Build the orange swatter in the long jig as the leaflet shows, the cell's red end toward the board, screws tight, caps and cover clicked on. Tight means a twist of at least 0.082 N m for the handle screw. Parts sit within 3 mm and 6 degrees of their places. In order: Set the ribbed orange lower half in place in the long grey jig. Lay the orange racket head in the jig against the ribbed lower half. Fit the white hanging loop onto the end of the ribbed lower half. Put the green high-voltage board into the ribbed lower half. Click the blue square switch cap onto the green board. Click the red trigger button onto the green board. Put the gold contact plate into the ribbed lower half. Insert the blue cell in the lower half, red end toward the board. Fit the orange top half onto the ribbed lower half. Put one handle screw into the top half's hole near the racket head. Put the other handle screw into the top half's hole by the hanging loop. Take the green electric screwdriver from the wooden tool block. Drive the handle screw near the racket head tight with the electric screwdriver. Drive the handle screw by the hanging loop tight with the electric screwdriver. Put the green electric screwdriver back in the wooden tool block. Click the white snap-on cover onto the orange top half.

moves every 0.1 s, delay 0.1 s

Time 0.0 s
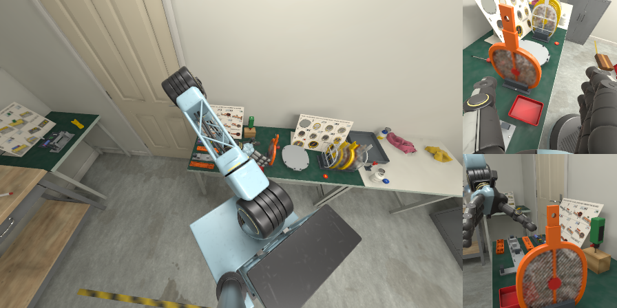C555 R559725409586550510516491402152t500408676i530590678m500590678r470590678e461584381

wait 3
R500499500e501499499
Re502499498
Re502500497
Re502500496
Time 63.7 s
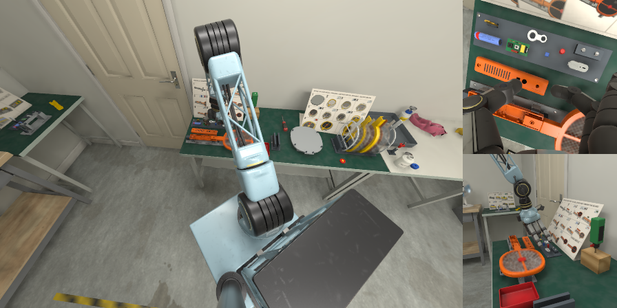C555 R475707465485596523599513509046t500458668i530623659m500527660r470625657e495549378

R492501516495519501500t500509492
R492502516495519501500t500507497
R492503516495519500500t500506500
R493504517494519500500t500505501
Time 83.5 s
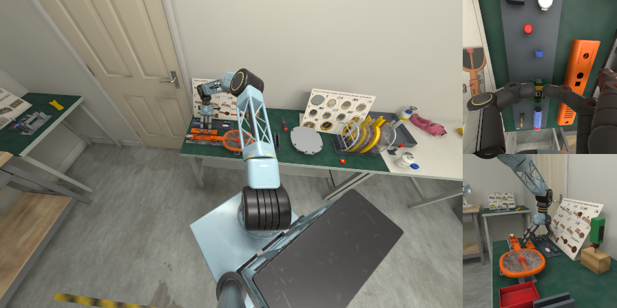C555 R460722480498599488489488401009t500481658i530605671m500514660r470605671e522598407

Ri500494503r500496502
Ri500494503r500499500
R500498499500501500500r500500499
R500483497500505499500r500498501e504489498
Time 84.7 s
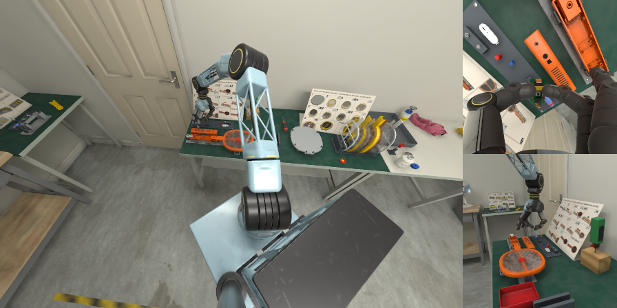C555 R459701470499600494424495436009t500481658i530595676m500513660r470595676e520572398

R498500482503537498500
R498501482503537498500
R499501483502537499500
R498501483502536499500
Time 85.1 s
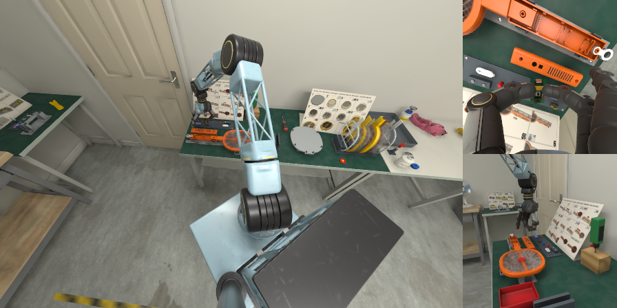C555 R458702463500600498401500484009t500481658i530595676m500513660r470595676e513562392

R499501482502536499500
R498501482503537500500
R498501483503537500500
R498501482503537500500
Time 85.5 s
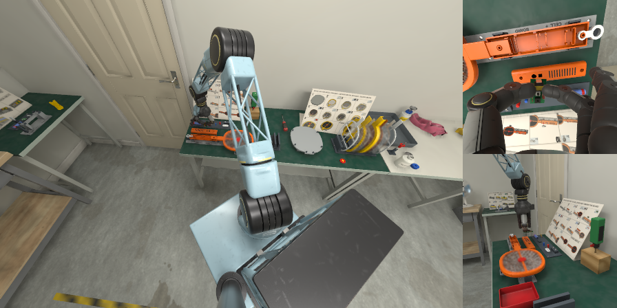C555 R457703456500600502407499536009t500481658i530595676m500513660r470595676e505555385

R498501482503537501500
R498501482503537501500
R499501483503536502500
R498503482503536502500
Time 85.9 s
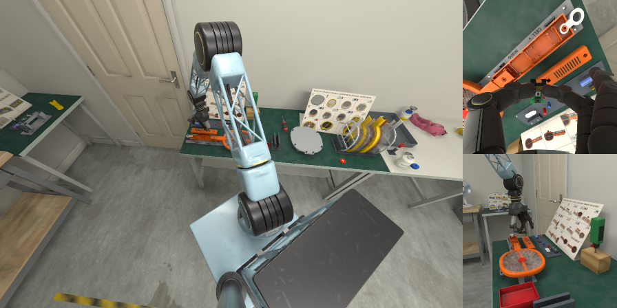C555 R456703449501600506439496579009t500481658i530595676m500513660r470595676e495549378

R499504482503537502500
R498508482503537502500
R498513483503535503500
R499519487503527503500
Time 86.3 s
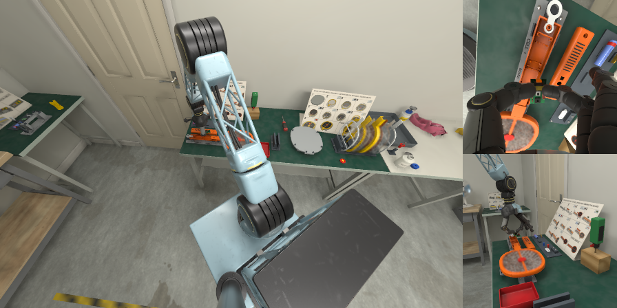C555 R456706442502599510487490599009t500481658i530595676m500513660r470595676e484546370

R500521492502518502500
R500515496501509500500
hold
R500500499
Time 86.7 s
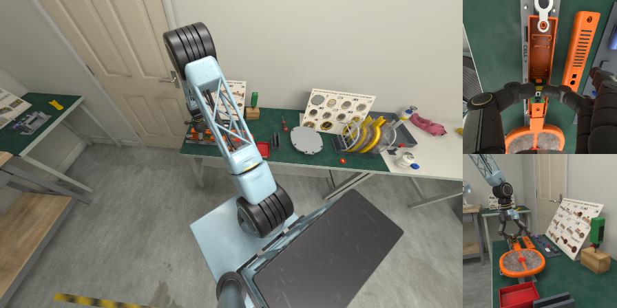C555 R456713439502599512511488599009t500481658i530595676m500513660r470595676e477549368

hold
hold
hold
R500502502500501500500
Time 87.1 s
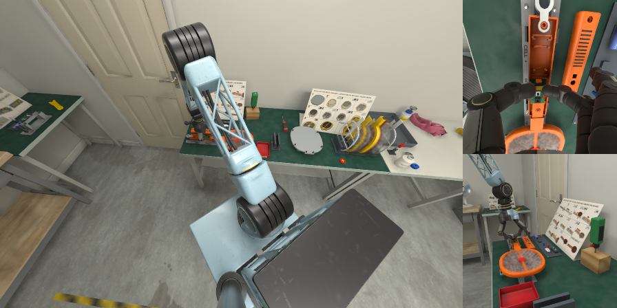C555 R456713439502599512510488599009t500481658i530595676m500513660r470595676e477549368

R500505504499502499500
R500505503
hold
hold
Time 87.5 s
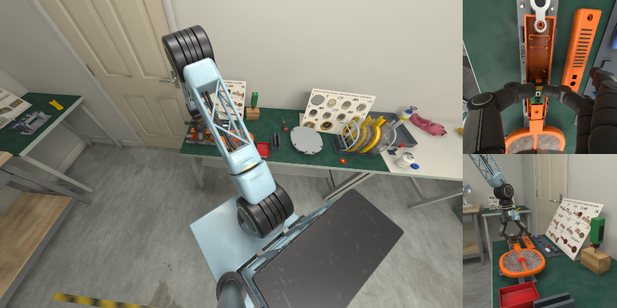C555 R456714440503599511512489599009t500481658i530595676m500513660r470595676e476551369

hold
R500500500
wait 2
R501503500500500501500
R501506500500499501500
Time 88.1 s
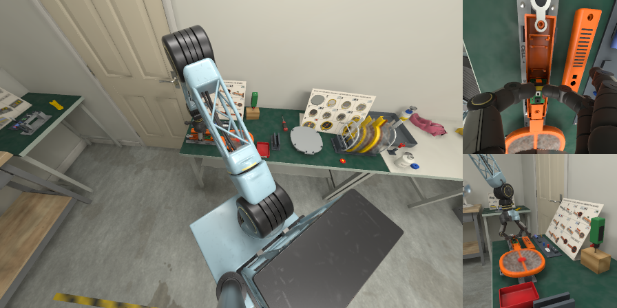C555 R456714440503599511512488599009t500481658i530595676m500513660r470595676e475551369

R501508500500499501500
R500506500
R500504500
R500502500
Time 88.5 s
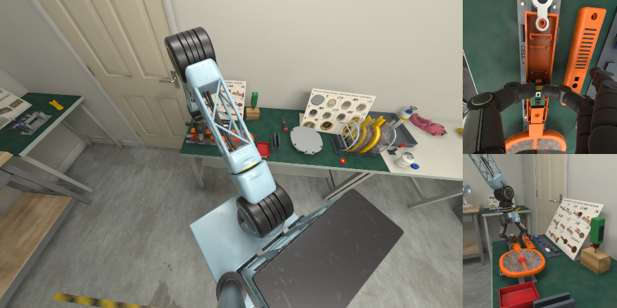C555 R456717440502599511511489599009t500482658i530595676m500514660r470595676e476552371

R499502500
R498502500
hold
hold
hold
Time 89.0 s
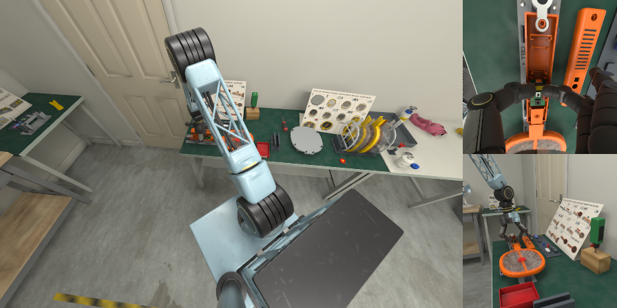C555 R456717440502599511511489599009t500482658i530595676m500514660r470595676e476552371

R498503500
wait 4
R498503500
R497503500
hold
